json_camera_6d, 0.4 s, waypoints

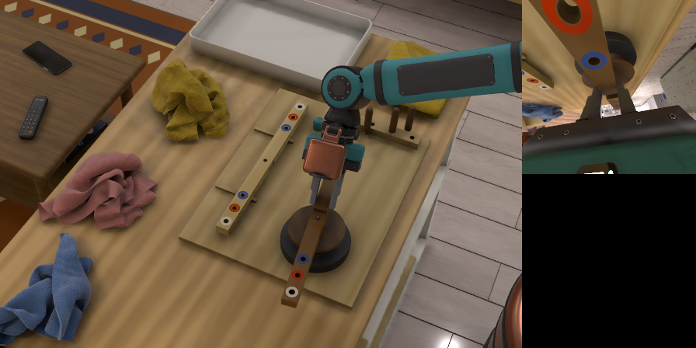R 122 51 1596, -19 96 20, 95 23 -19, 28. Camera 1348, 2 -65 -76
{"arm": {"position": [0.122, 0.051, 1.596], "rotation": [0.226, -0.156, 0.962, 0.955, 0.233, -0.186], "gripper": 0.028}}

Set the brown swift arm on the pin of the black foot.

{"arm": {"position": [0.122, 0.064, 1.611], "rotation": [0.226, -0.155, 0.962, 0.954, 0.234, -0.187], "gripper": 0.000}}
